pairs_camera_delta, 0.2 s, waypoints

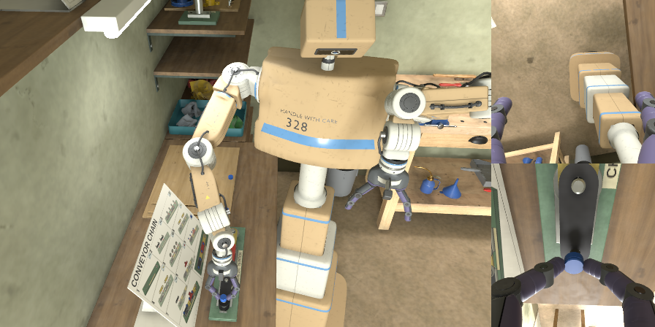R -72 421 1216, -1 89 45, 100 4 -6, 17, tips 0 -16 146, 0 18 146. L 343 122 990, 1 78 63, -96 -17 22, 126, tips 0 75 146, 0 -74 147. Base. Camera 1160, 0 -78 -63

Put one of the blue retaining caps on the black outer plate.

R: position x=+0 y=+4 z=+3 grip=-15 thumb thumb_x=+0 thumb_y=+5 thumb_z=-2 index index_x=+0 index_y=-8 index_z=-2 | L: position x=+0 y=+0 z=+0 rotation rx=+0.0 ry=+0.0 rz=+0.0 | base forward=+0 left=+0 turn_left=+0.0
